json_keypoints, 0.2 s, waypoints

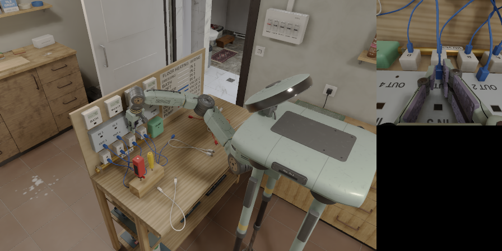R 820 163 1008, 28 0 -96, -3 100 -1, 13. Base. Camera -125 860 1919, 49 -62 -62, -78 -63 1
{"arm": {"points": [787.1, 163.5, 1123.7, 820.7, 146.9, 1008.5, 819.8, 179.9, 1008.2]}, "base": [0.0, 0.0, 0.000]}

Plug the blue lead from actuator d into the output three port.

{"arm": {"points": [780.6, 164.4, 1120.1, 819.3, 154.7, 1006.4, 818.6, 175.1, 1006.3]}, "base": [-0.1, 0.0, 0.000]}
